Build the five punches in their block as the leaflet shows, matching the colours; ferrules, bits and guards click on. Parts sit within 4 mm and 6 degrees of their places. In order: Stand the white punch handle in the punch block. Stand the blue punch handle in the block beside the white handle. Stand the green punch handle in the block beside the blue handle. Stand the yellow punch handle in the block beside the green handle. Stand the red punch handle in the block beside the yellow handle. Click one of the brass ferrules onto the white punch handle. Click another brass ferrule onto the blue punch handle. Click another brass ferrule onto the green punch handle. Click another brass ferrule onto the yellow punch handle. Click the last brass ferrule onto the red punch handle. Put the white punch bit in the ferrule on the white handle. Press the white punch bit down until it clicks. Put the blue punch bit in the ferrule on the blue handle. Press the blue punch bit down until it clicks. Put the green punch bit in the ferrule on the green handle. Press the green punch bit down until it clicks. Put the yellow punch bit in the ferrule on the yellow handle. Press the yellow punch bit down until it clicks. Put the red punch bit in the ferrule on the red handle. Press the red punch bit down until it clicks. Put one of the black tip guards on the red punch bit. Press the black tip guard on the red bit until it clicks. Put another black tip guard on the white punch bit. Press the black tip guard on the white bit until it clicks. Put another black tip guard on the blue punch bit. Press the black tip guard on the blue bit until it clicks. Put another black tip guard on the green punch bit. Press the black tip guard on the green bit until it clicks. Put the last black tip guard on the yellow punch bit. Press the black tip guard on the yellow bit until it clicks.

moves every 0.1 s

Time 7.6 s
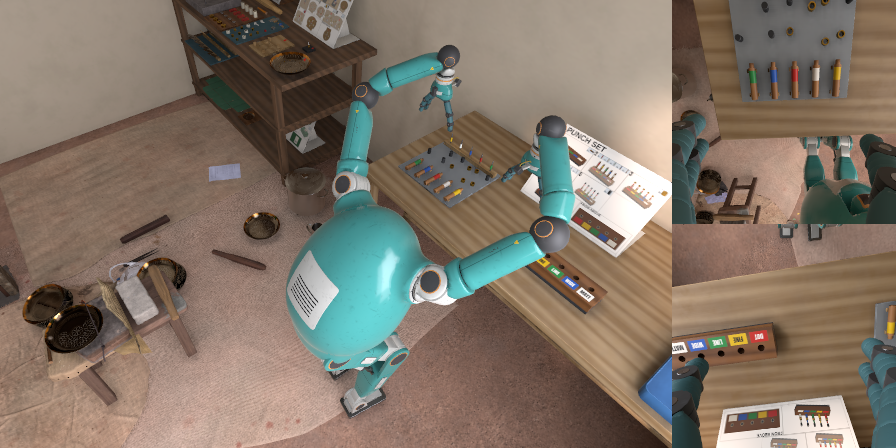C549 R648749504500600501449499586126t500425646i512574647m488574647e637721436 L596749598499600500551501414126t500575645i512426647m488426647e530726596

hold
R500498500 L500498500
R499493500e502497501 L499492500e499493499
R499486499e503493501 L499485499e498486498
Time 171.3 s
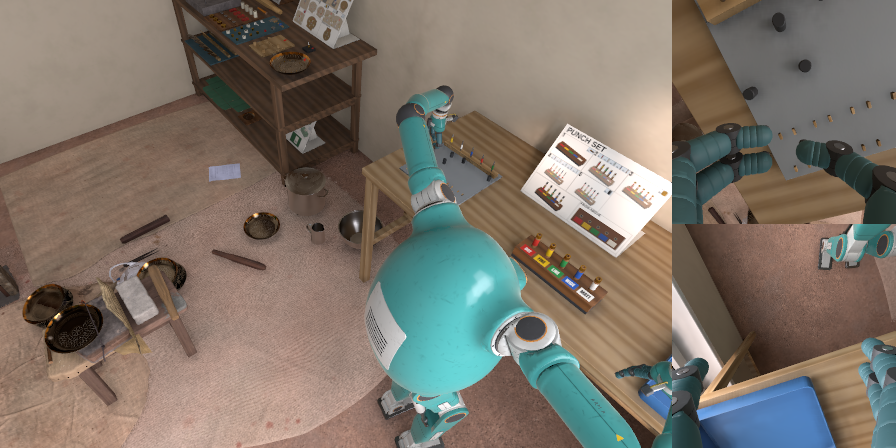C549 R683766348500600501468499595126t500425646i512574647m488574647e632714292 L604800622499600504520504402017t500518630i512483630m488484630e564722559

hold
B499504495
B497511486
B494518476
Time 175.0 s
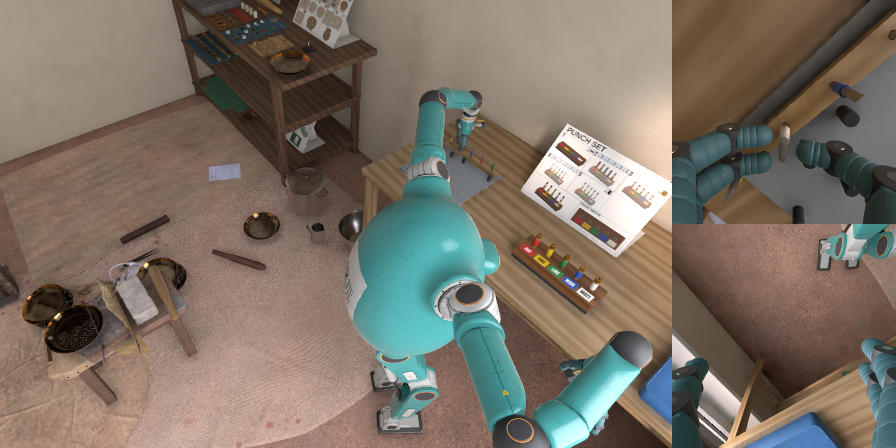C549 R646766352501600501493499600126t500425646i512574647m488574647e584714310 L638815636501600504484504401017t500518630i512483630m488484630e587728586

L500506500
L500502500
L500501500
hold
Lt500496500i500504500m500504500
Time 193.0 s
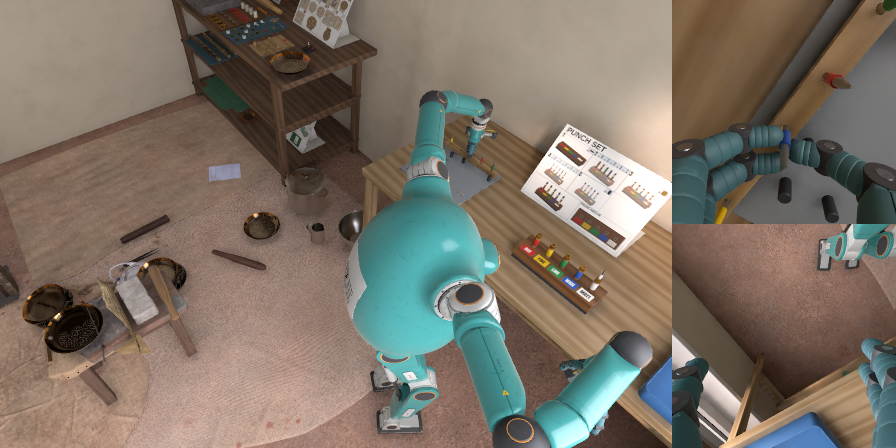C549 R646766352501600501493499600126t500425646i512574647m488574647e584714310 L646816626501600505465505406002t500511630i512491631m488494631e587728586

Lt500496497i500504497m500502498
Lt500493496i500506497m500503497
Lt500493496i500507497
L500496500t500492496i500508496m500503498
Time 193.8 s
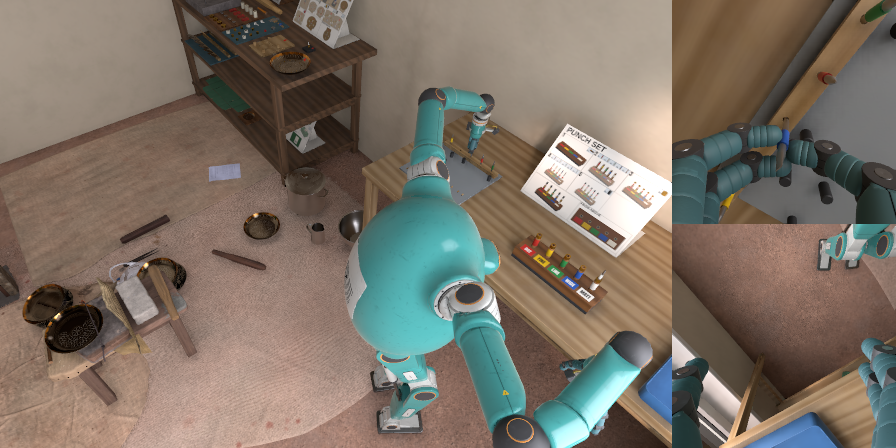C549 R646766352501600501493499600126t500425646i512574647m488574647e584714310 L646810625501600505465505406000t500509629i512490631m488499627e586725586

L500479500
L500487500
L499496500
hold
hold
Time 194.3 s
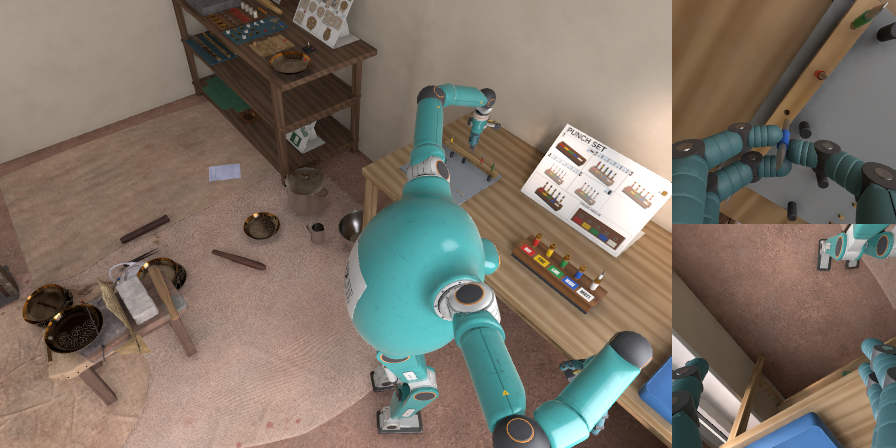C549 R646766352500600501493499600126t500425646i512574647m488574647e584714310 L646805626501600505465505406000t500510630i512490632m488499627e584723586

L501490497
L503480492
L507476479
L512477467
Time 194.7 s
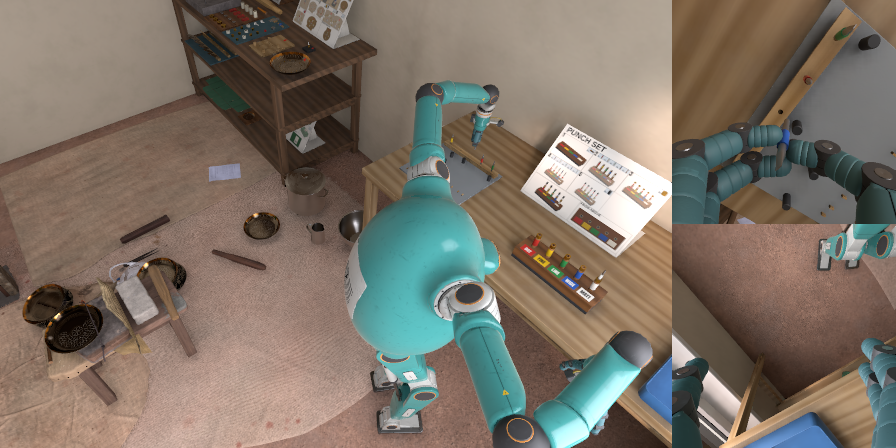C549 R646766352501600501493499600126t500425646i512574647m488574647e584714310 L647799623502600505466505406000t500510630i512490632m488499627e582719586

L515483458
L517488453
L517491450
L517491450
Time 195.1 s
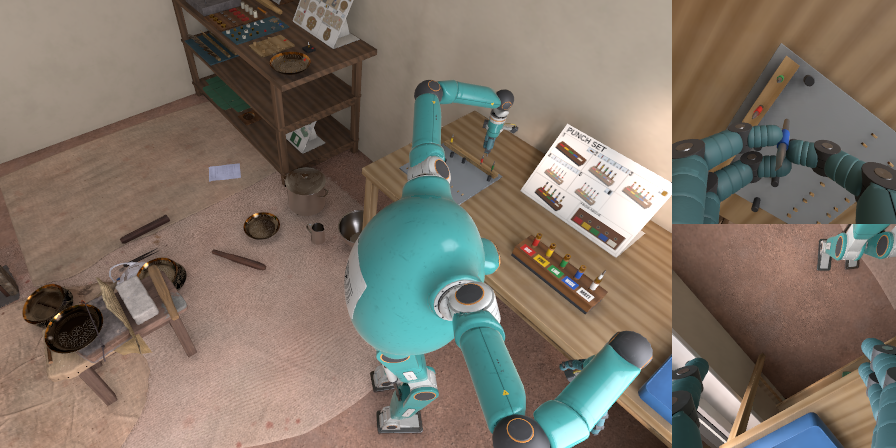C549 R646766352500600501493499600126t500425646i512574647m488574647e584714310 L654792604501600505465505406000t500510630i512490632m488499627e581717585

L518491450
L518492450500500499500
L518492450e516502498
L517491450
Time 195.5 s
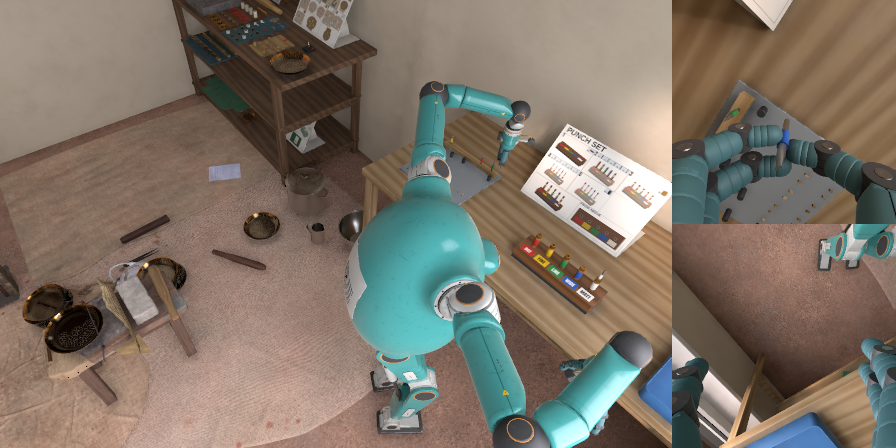C549 R646766352500600501493499600126t500425646i512574647m488574647e584714310 L662788579502600506465506406000t500510630i512490632m488499627e587718585

L517491450
L517492451
L518492450
L518491450500501500500
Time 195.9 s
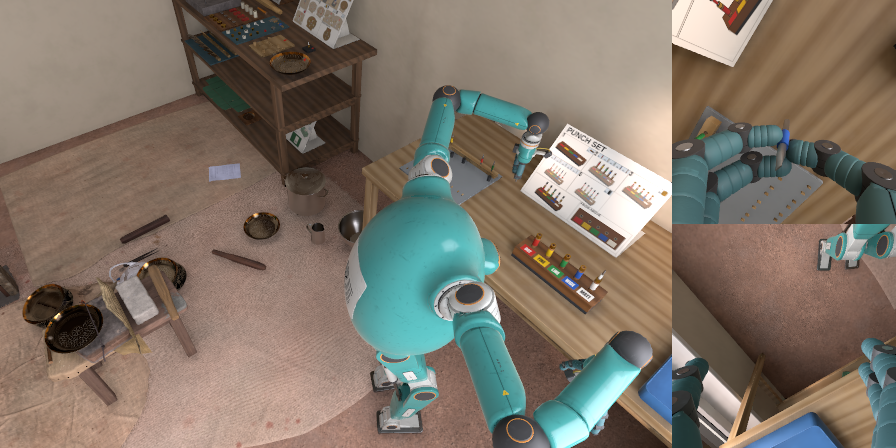C549 R646766352501600501493499600126t500425646i512574647m488574647e584714310 L669784556502600506465506406000t500510630i512490632m488499627e599721583

L517492450
L517493450e538504484
L518495450
L518497449
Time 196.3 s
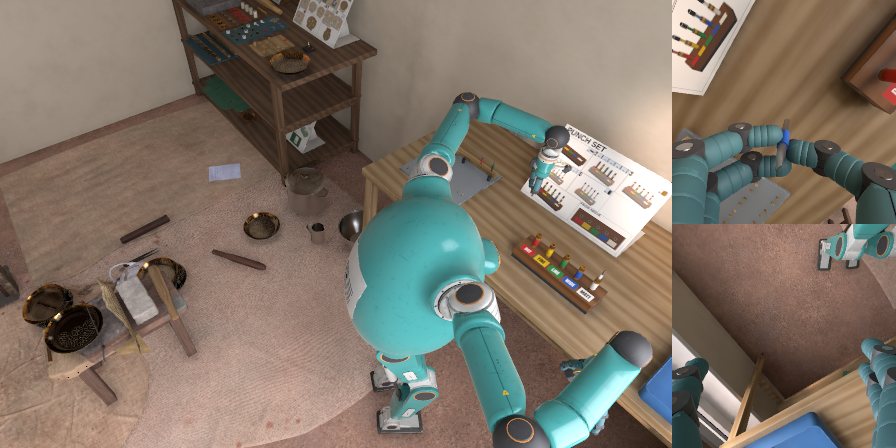C549 R646766352501600501493499600126t500425646i512574647m488574647e584714310 L676781537503600506464507407000t500510630i512490632m488499627e615724576

L517500449
L518499450
L518500450t500492495i500511493
L517500449
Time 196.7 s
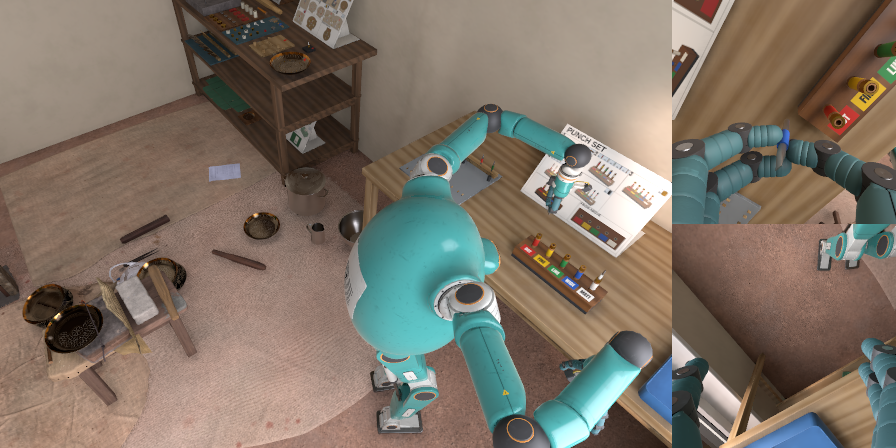C549 R646766352500600501493499600126t500425646i512574647m488574647e584714310 L684780511502600506464507407000t500510630i512490632m488499627e632727563

L517500450
L518500449501500499500
L517500450
L517500450e524497456
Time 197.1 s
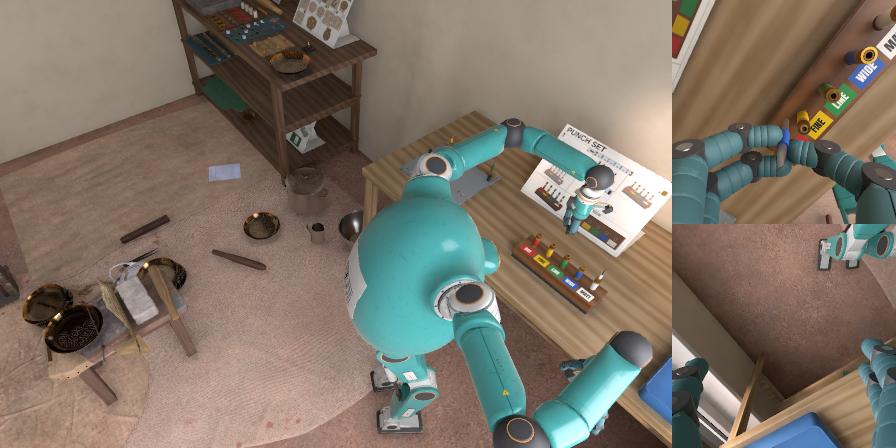C549 R646766352500600501493499600126t500425646i512574647m488574647e584714310 L691780492502600508464508407000t500510630i512491632m488499627e646728545

L518500449
L517502451
L512510463500501499500
L508517477
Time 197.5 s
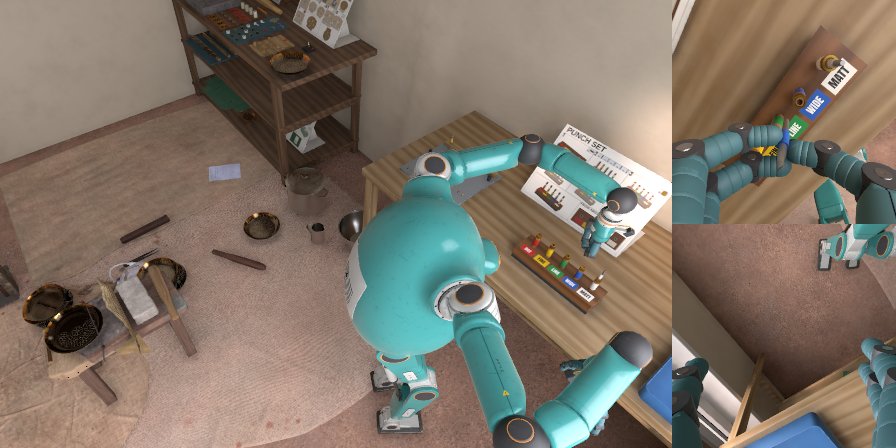C549 R646766352500600501493499600126t500425646i512574647m488574647e584714310 L698782469503600508464509407000t500510630i512491632m488499627e653729526

L504516489
L501511497
L500506500
hold
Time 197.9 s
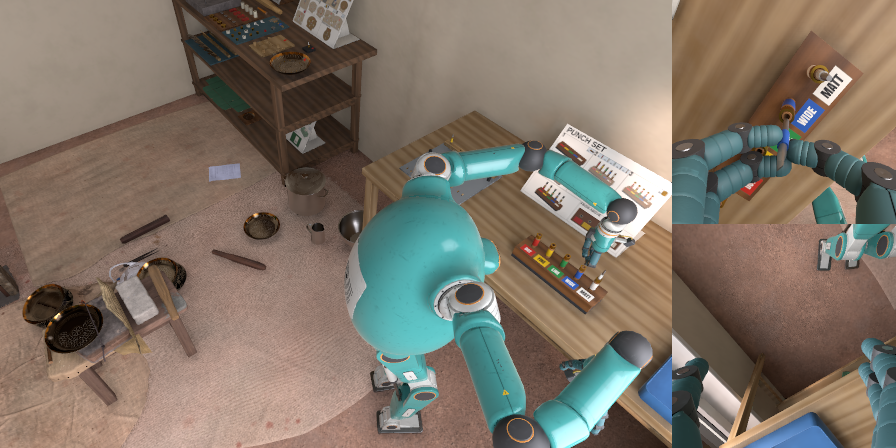C549 R646766352501600501493499600126t500425646i512574647m488574647e584714310 L699787466503600508464509407000t500510630i512491632m488499627e654731523

hold
hold
L500501501500500501500
L501503501500500502500
L501505500500500502500
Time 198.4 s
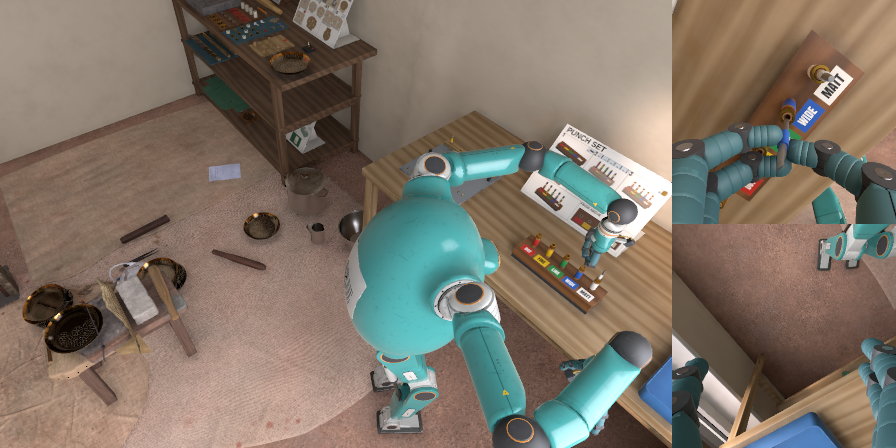C549 R646766352501600501493499600126t500425646i512574647m488574647e584714310 L699788466502600508464508407000t500510630i512491632m488499627e654732523

L501506500
L500506500
L500505500
L500505500
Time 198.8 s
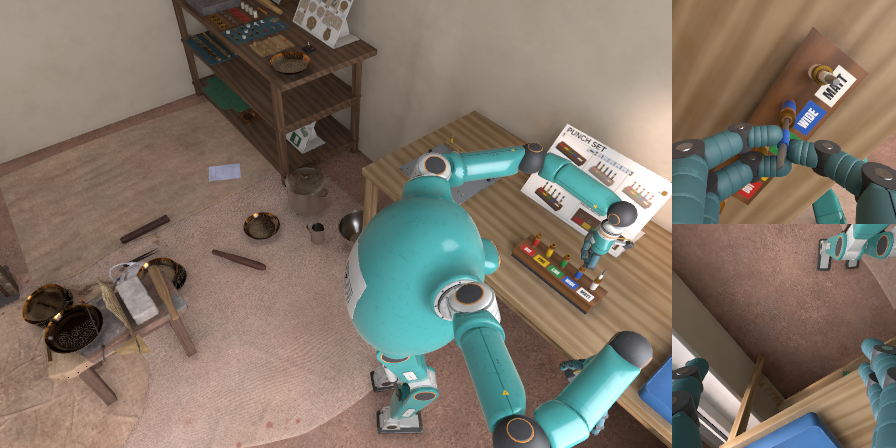C549 R646766352501600501493499600126t500425646i512574647m488574647e584714310 L699790466501600508464508407000t500510630i512491632m488499627e654733522

L500506500
L500506500
L500506500
L500505500
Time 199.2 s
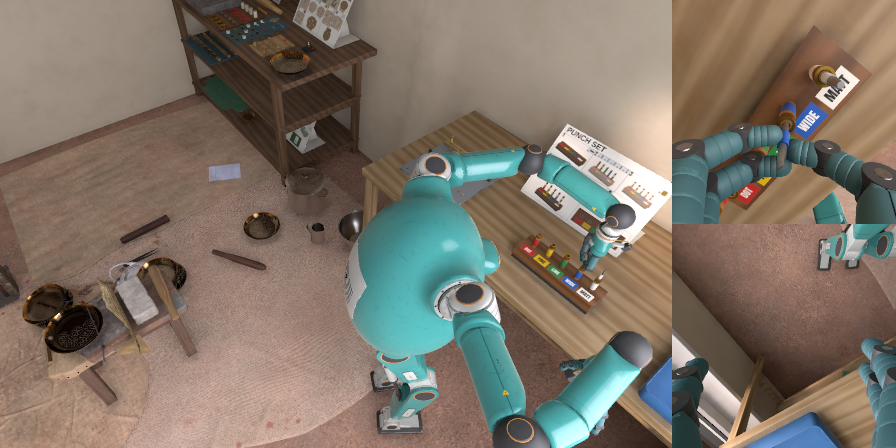C549 R646766352501600501493499600126t500425646i512574647m488574647e584714310 L699793466501600508464508407000t500510630i512491632m488499627e654734522

L500505500
L500505500
L500506500
L500506500
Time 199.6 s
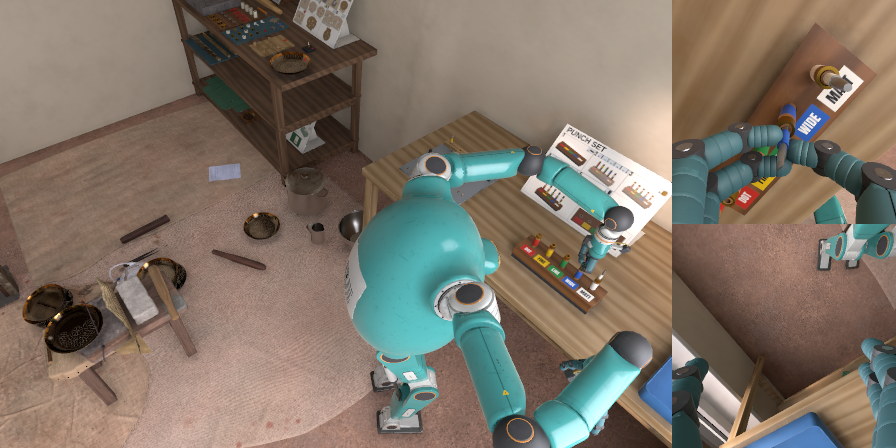C549 R646766352501600501493499600126t500425646i512574647m488574647e584714310 L699795466501600508464508407000t500510630i512491632m488499627e654736522

L500506500
L500500500
hold
hold
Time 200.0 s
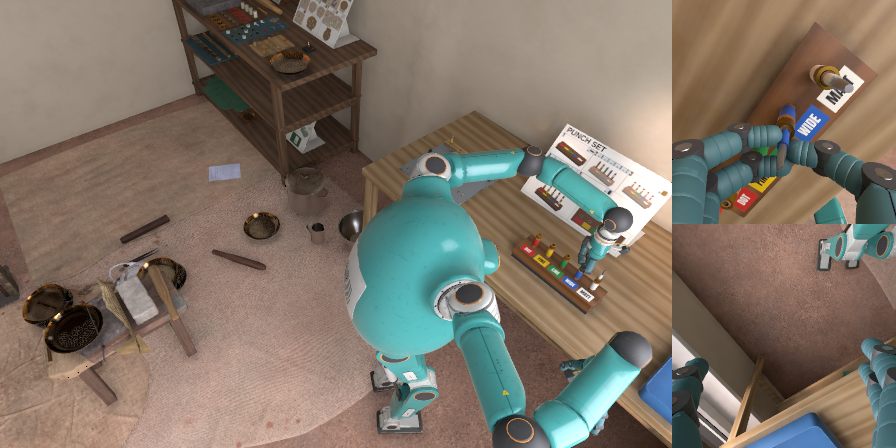C549 R646766352500600501493499600126t500425646i512574647m488574647e584714310 L699796466501600508464508407000t500509630i512490631m488499627e654736522

Lt500493496i500512493m500501500
hold
hold
Lt500494496i500510494
Lt500497499i500504498
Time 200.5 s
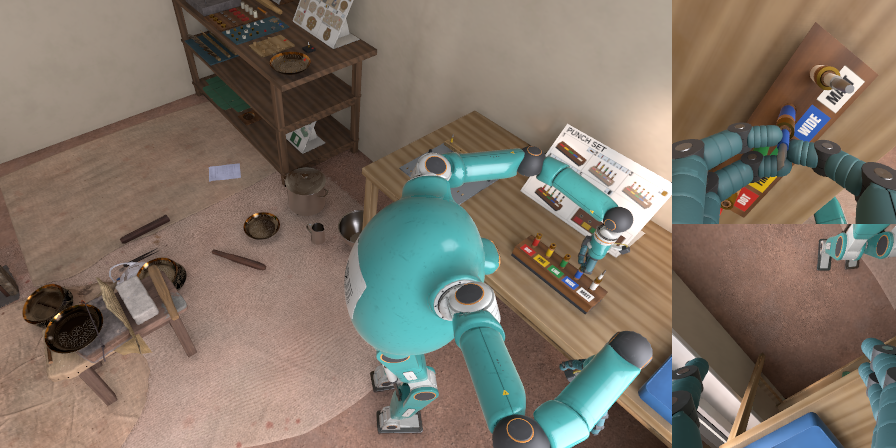C549 R646766352501600501493499600126t500425646i512574647m488574647e584714310 L699796466501600508464508407000t500510630i512490631m488499628e654736522

Lt500501500i500499500m500499500
Lt500502500i500498500m500498500
Lt500504500i500496500m500496500
Lt500505500i500496500m500495500
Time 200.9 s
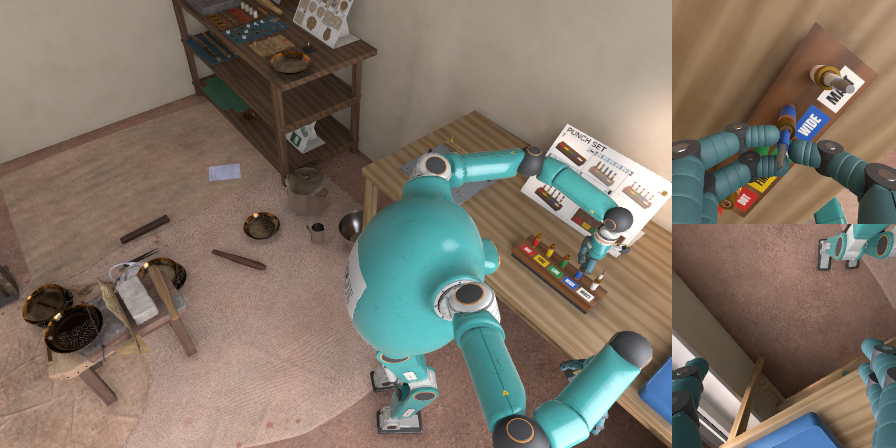C549 R646766352501600501493499600126t500425646i512574647m488574647e584714310 L699796466501600508464508407003t500512630i512488631m488496628e654736522

Li500496500m500491502
Li500498499m500491502
Lm500493502
hold
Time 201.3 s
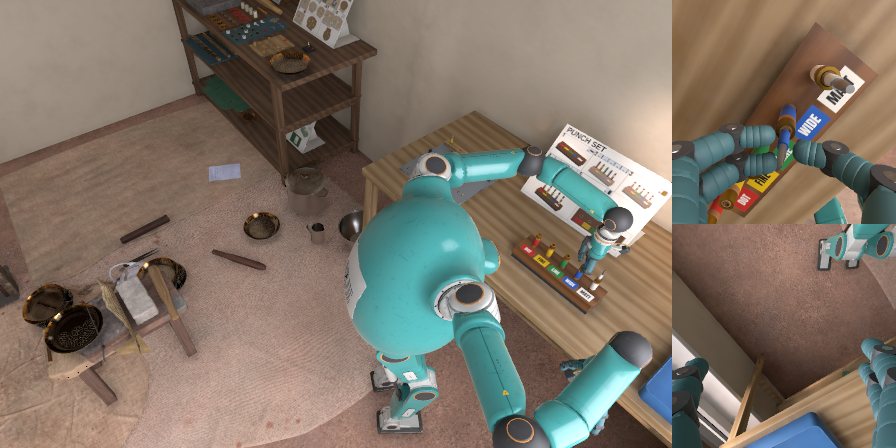C549 R646766352501600501493499600126t500425646i512574647m488574647e584714310 L699796466501600508464508407012t500515630i512485631m488488630e654736522

L500499500m500498501
L500491500
L500481500
L497478500499500500500
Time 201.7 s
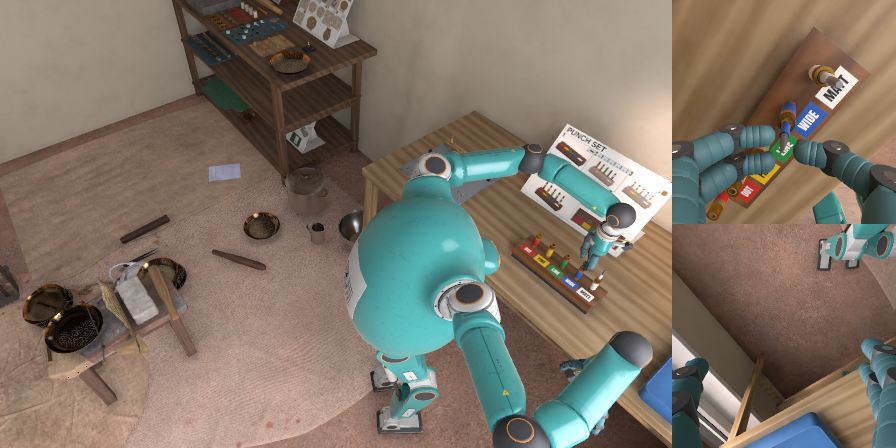C549 R646766352501600501493499600126t500425646i512574647m488574647e584714310 L699790466501600507464507407013t500516630i512485631m488486630e654734522

L494480500498500500500t500497500i500502500m500502500
L496487500498500500500t500494500i500505500m500505500
L499494500498500500500
L500501500t500496500i500505500m500505500
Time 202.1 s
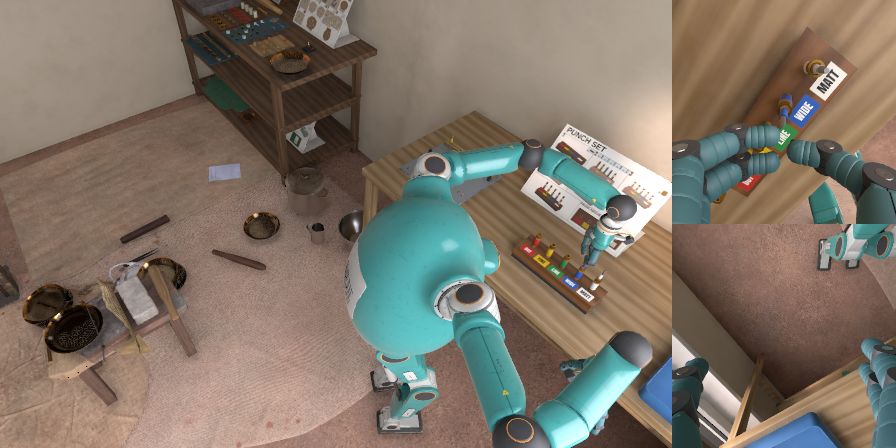C549 R646766352501600501493499600126t500425646i512574647m488574647e584714310 L698786466501600504464505407003t500510630i512489631m488490630e654731525

L500504500t500496500i500505500m500505500
L500508500i500505500m500505500
L500513500i500502500m500501500
L500516500t500498498i500501499m500502499
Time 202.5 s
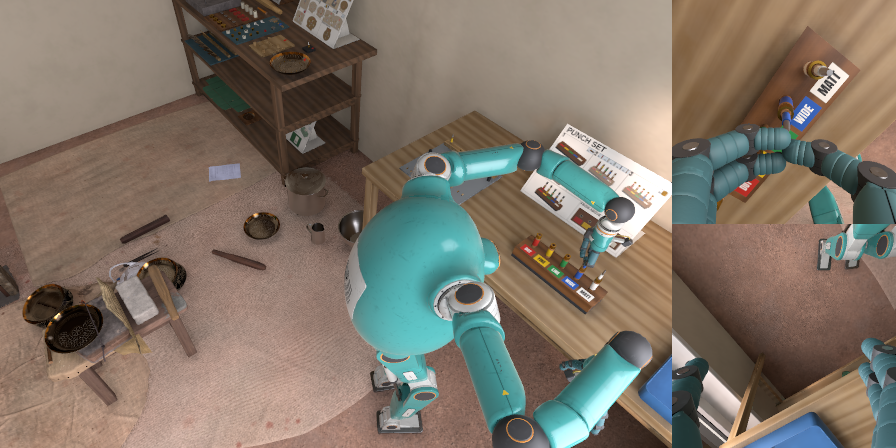C549 R646766352501600501493499600126t500425646i512574647m488574647e584714310 L698789466502600504464505407000t500507630i512497626m488494630e654732525

L500519501t500496497i500501501m500504498
L499517501t500498498i500498505m500502499
Lt500499500i500496508
L499500499t500499500
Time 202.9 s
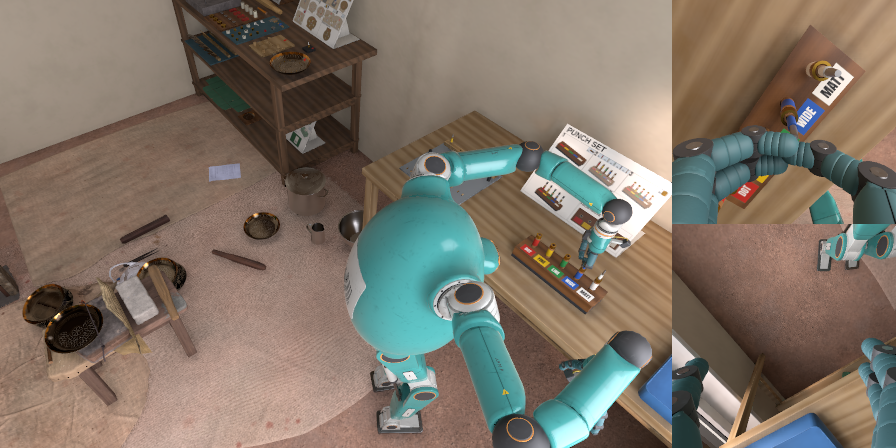C549 R646766352500600501493499600126t500425646i512574647m488574647e584714310 L698791466502600504464504407000t500506629i512501620m488496630e654734526

L499487499t500496498i500496510m500503499
L499486499t500493495i500499507m500505497
L500491500t500492494m500505497
Li500500503m500505497
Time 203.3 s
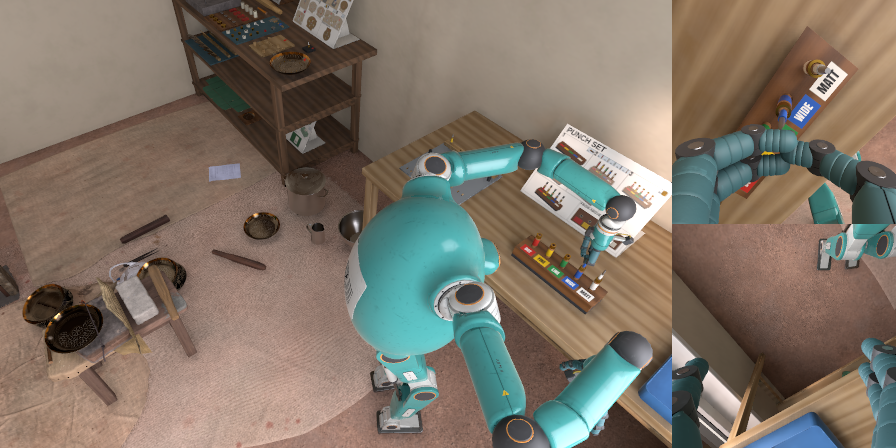C549 R646766352501600501493499600126t500425646i512574647m488574647e584714310 L698787466501600504464505407000t500506629i512501624m488498629e654732525

Li500500503
Lt500493495m500504498
hold
hold
Lt500496497i500498505m500501500
Lt500499499i500496506m500499501
Li500496505
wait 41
Li500495505
hold
hold
hold
hold
hold
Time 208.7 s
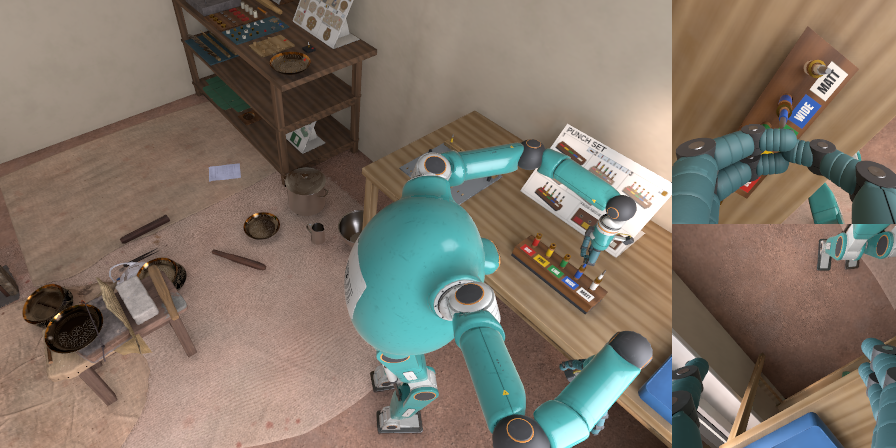C549 R646766352501600501493499600126t500425646i512574647m488574647e584714310 L698786466501600504464505407000t500507631i512500626m488497631e654732525

L499492503t500499498i500495504m500499500
L497485509t500503499i500490505m500495500
L494490524t500509499i500485505m500490500
L490500538t500511499i500483505m500488500
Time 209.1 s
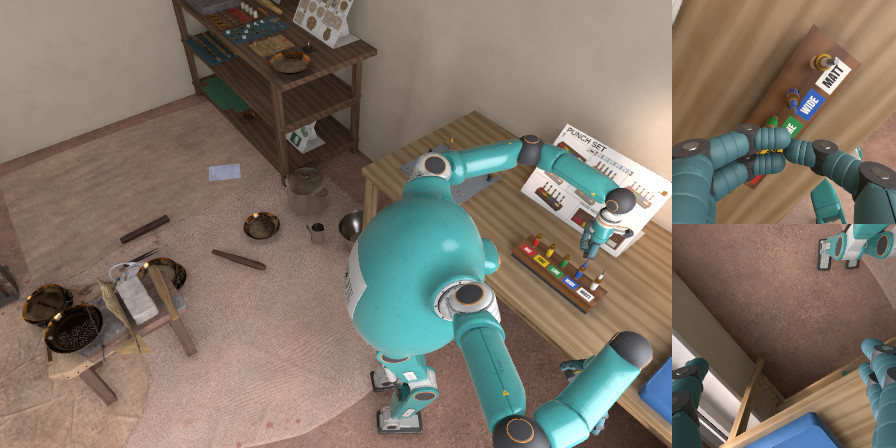C549 R646766352501600501493499600126t500425646i512574647m488574647e584714310 L697782471502600505464505407000t500510630i512493629m488492630e652729530

L487504547500499500500
L487505550
L487506550t500501500i500499500
L486506549
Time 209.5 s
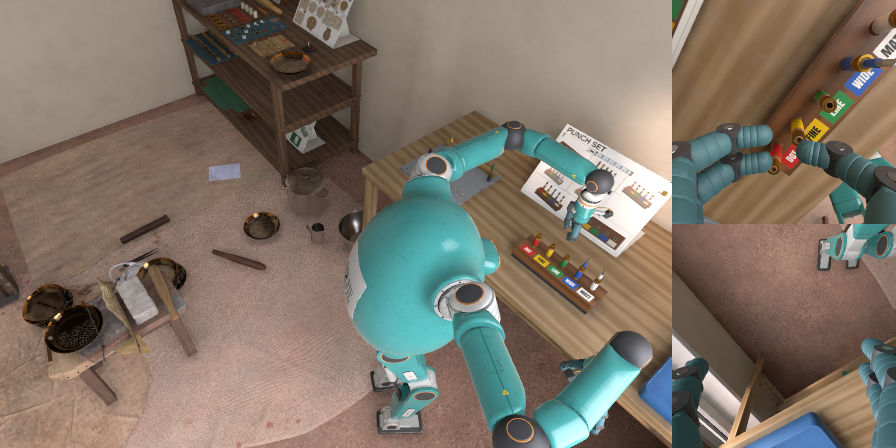C549 R646766352501600501493499600126t500425646i512574647m488574647e584714310 L691785492502600504464505407017t500518630i512483631m488484631e644730549

L486506550
L487506550
L487506550
L487506550
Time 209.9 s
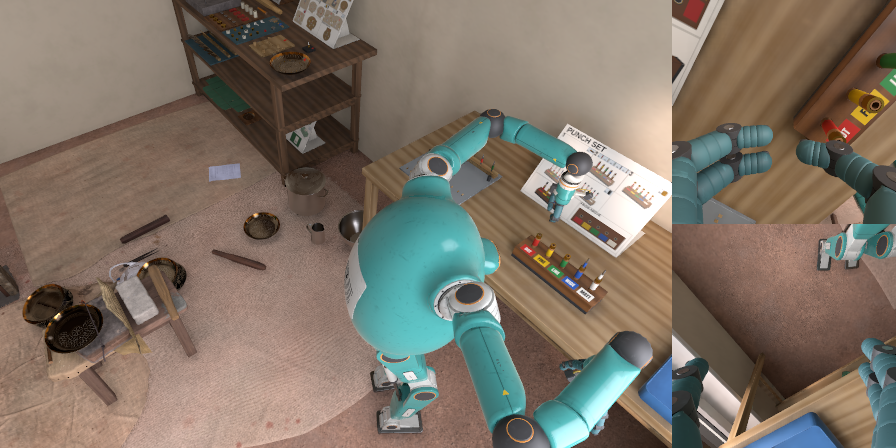C549 R646766352501600501493499600126t500425646i512574647m488574647e584714310 L686787512502600504464505407017t500518630i512483631m488483631e631730565

L487506550
L486506550
L487506549500499500500
L487506549
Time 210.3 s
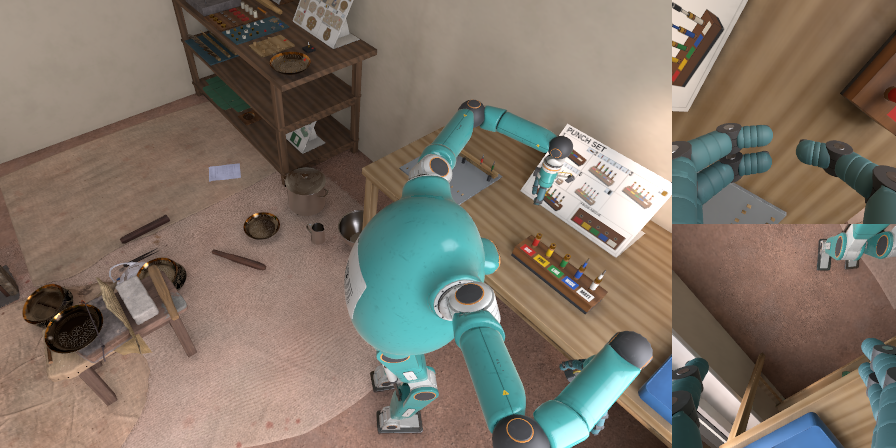C549 R646766352501600501493499600126t500425646i512574647m488574647e584714310 L680790537502600504465504406017t500518630i512483631m488483631e616729576

L487506549
L486506550
L486506551
L487506550e474490508
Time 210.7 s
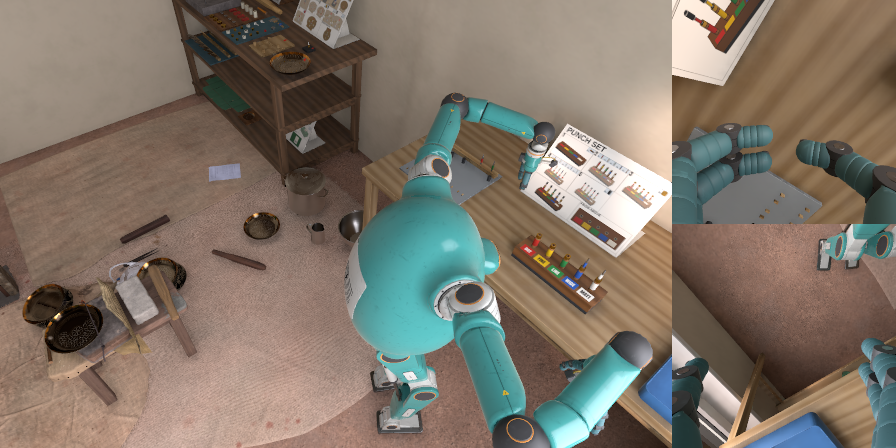C549 R646766352501600501493499600126t500425646i512574647m488574647e584714310 L674793559501600504465504406017t500518630i512483631m488483631e603727582

L487506549
L487505550
L486506550501499500500
L486506549
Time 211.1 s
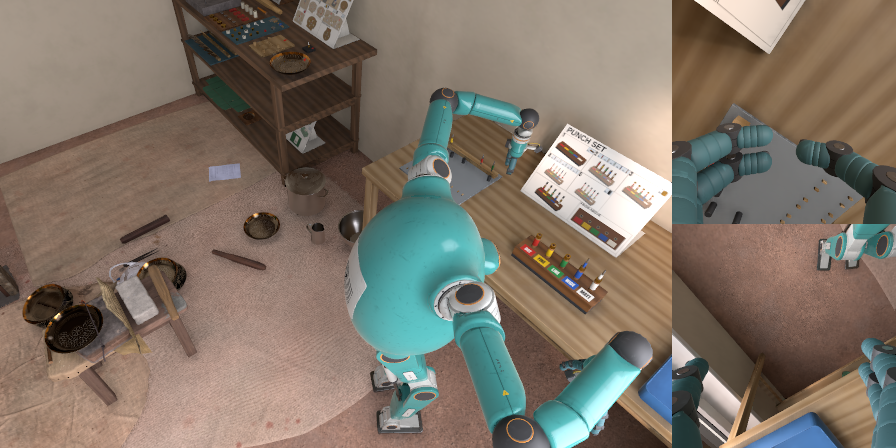C549 R646766352501600501493499600126t500425646i512574647m488574647e584714310 L670795579502600504465504406017t500518630i512483631m488483631e594724584

L487507549
L487509548
L491515535
L494519521
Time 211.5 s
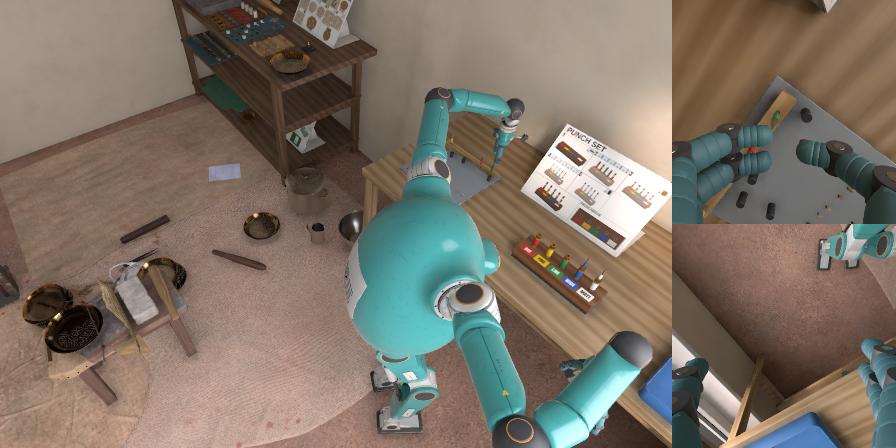C549 R646766352501600501493499600126t500425646i512574647m488574647e584714310 L664800601502600504466504406017t500518630i512483631m488483631e591724585

L498517509
L500512502
L500506500
hold
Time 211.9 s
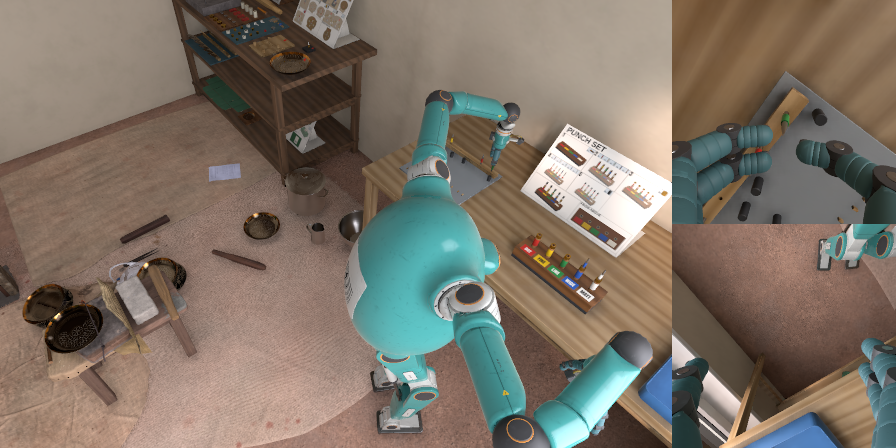C549 R646766352501600501493499600126t500425646i512574647m488574647e584714310 L663806603502600504466504406017t500518630i512483631m488483631e592727585

hold
L500506500
L500514501
L500520501
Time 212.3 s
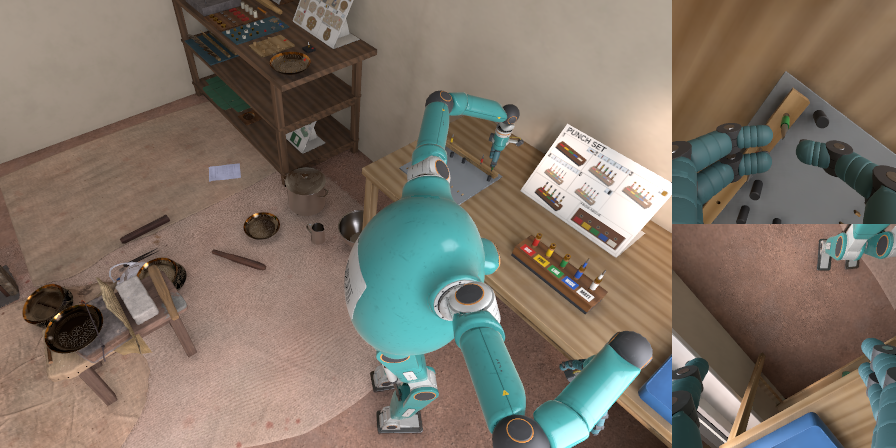C549 R646766352501600501493499600126t500425646i512574647m488574647e584714310 L663809603502600504466505406017t500518630i512483631m488483631e592728585

L500521500500501500500
L501516500
L500509500
L500504500
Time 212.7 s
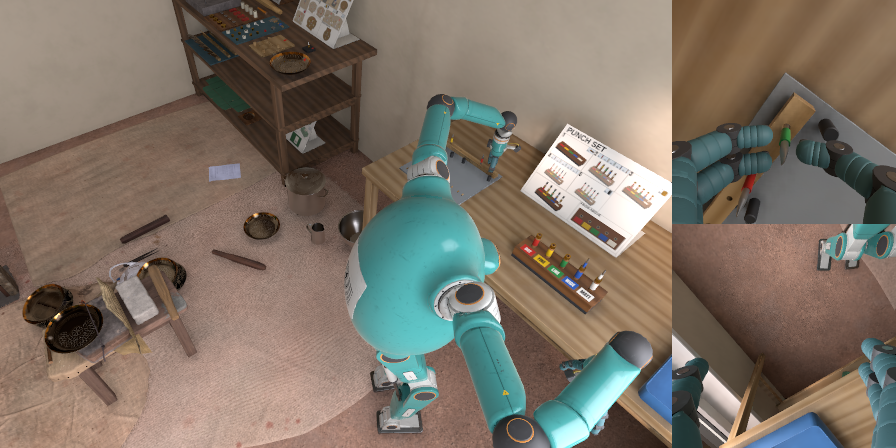C549 R646766352501600501493499600126t500425646i512574647m488574647e584714310 L663815604502600504465504406017t500518630i512483631m488483631e594731585

hold
hold
L500500500t500495500i500504500m500504500
Lt500494500i500505500m500505500
Li500505500m500505500
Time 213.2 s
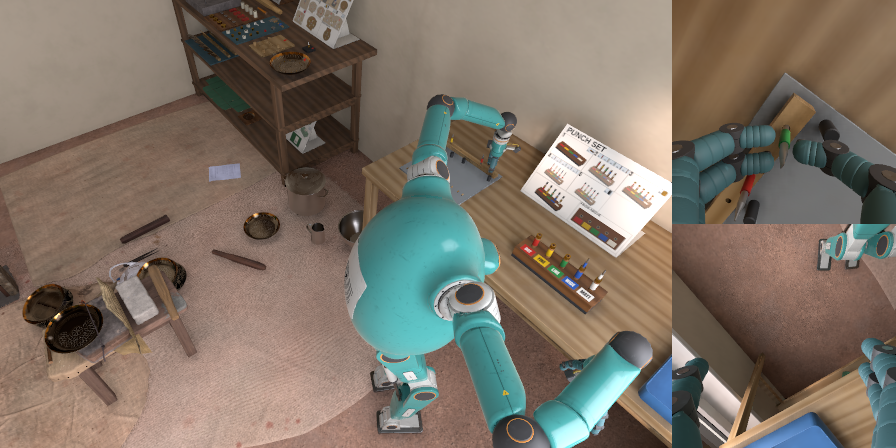C549 R646766352501600501493499600126t500425646i512574647m488574647e584714310 L663816603502600504465505406011t500514630i512486631m488486631e594731585

Lt500496500i500505500m500505500
Lt500497500i500505500m500505500
Lt500497500i500505500m500505500
Lt500501500i500501500m500505500
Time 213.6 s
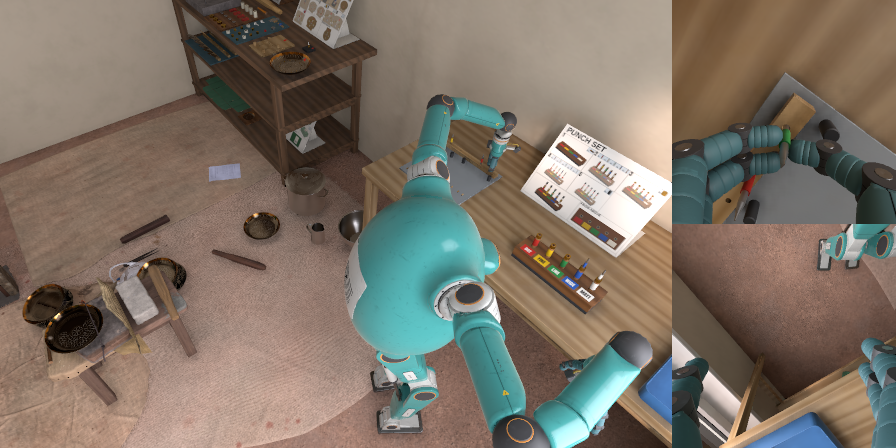C549 R646766352501600501493499600126t500425646i512574647m488574647e584714310 L663816604502600504465505406003t500511630i512491631m488491631e594731585

Lt500499498i500502498m500501499
Lt500495496i500504497m500502498
Lt500492495i500506496m500503497
Lt500492495i500507496m500504497
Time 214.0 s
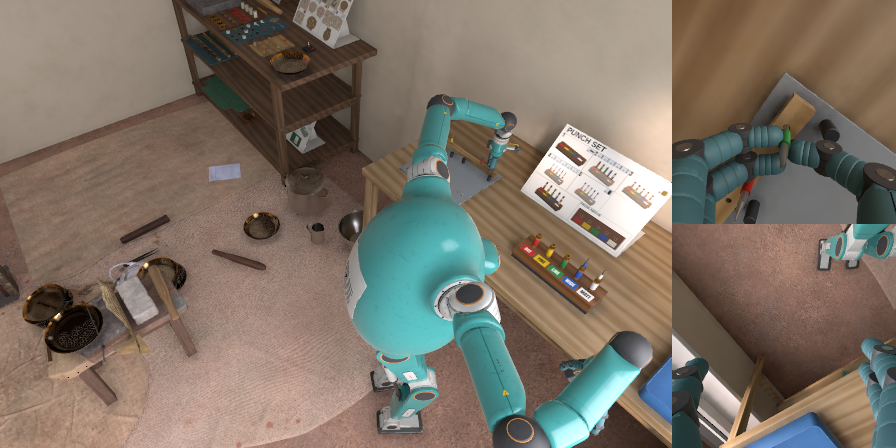C549 R646766352500600501493499600126t500425646i512574647m488574647e584714310 L663816604502600504465505406000t500510629i512491631m488495629e594731585

L500496500t500492495i500508496m500504498
L500492500i500509496
L500486500
L500481499t500492495i500510495
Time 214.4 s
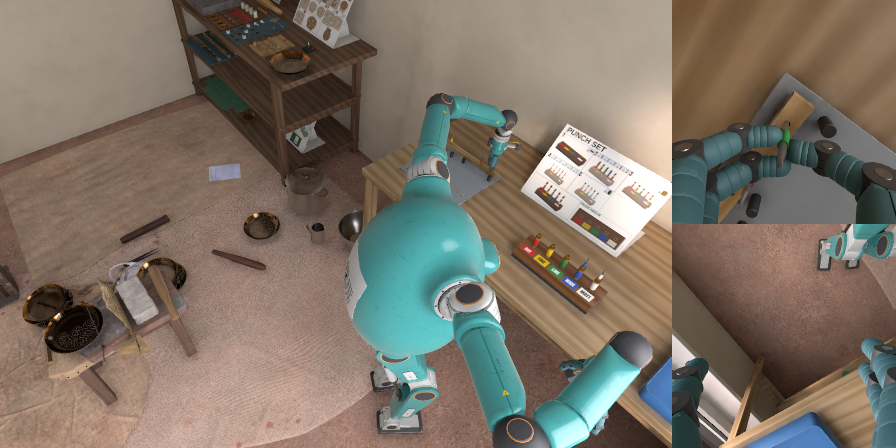C549 R646766352501600501493499600126t500425646i512574647m488574647e584714310 L663812604502600504465505406000t500510630i512490631m488498627e593729585

L500478499
L500480500
L500488500
hold
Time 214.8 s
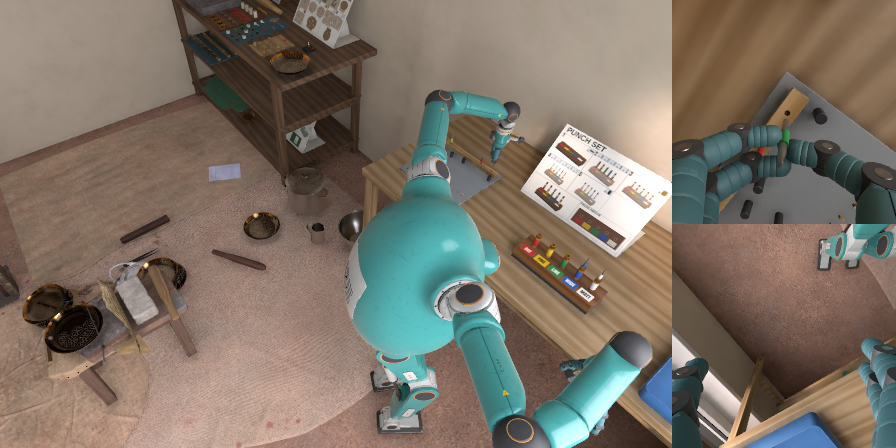C549 R646766352501600501493499600126t500425646i512574647m488574647e584714310 L663804603502600504465505406000t500509630i512490631m488498627e591726585

hold
L501490497
L502480492
L504475481
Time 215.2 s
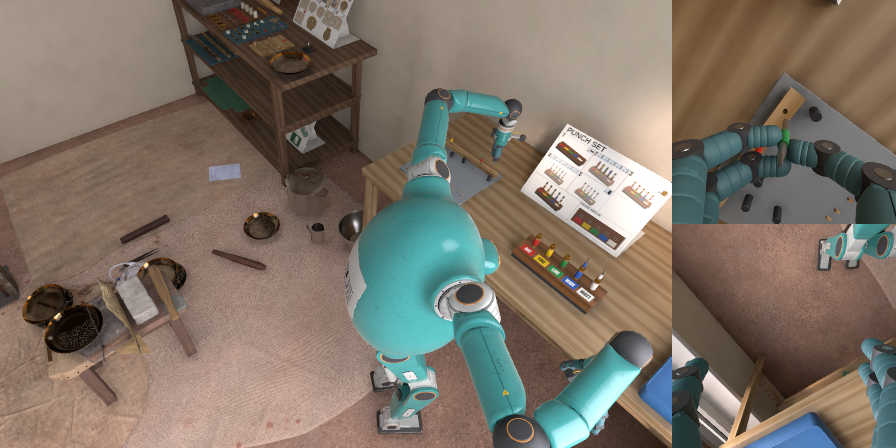C549 R646766352501600501493499600126t500425646i512574647m488574647e584714310 L664800602502600504465505406000t500509630i512490631m488498627e591725585

L507475469
L510477459
L511482453e508493497
L512485451e510496497
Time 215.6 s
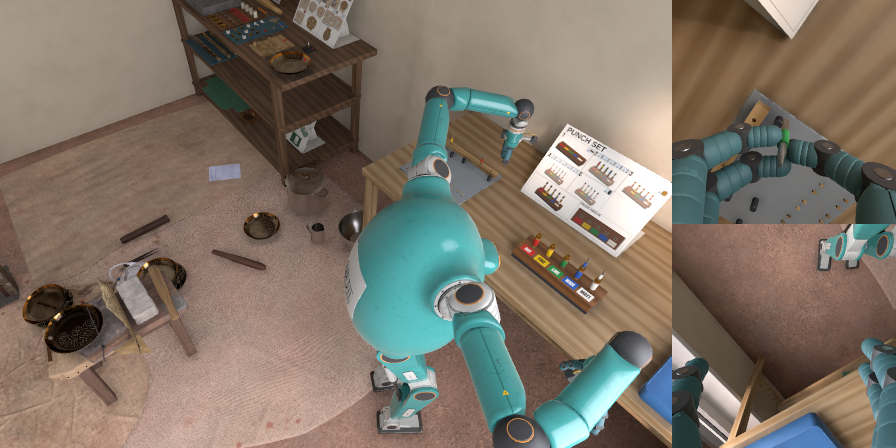C549 R646766352500600501493499600126t500425646i512574647m488574647e584714310 L667790585502600505465505406000t500509630i512490631m488498627e592722584

L512485451
L511489451
L513483450500500499500
L512487450
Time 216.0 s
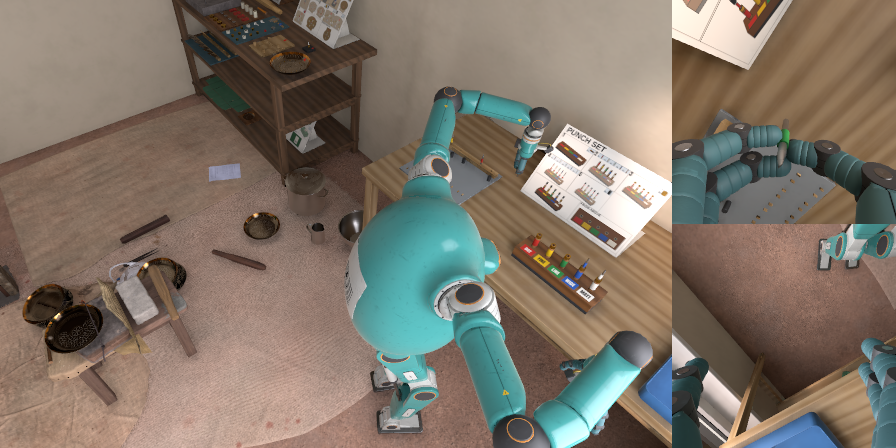C549 R646766352501600501493499600126t500425646i512574647m488574647e584714310 L672784563502600505465506406000t500509630i512490631m488498627e599722583

L511490451
L512494450
L512496449e532503486
L512498448499501500500
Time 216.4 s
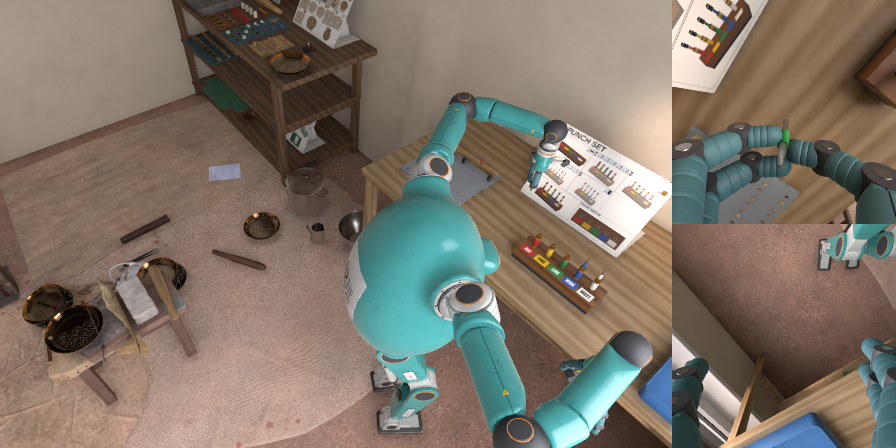C549 R646766352500600501493499600126t500425646i512574647m488574647e584714310 L676781544502600505465506406000t500509630i512490631m488498627e612724578

L512499449
L512500449
L512500449
L512500449500500499500
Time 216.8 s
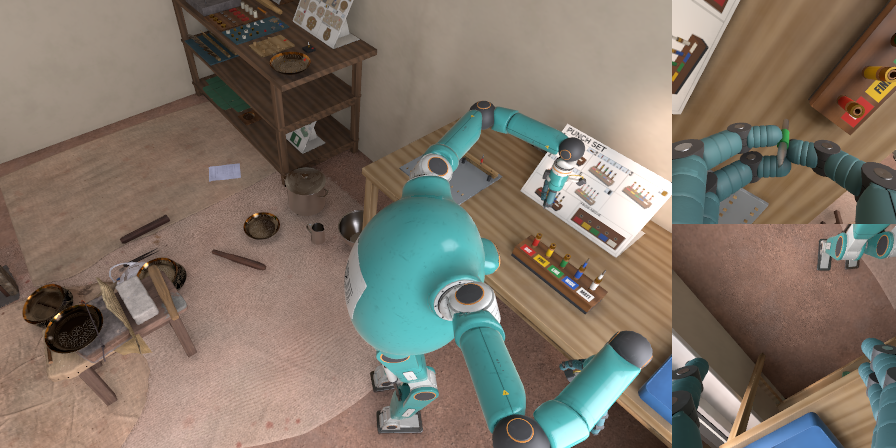C549 R646766352501600501493499600126t500425646i512574647m488574647e584714310 L682780518502600505464505407000t500509630i512490631m488498627e627727568

L513500449
L512500449
L512500448
L512501448
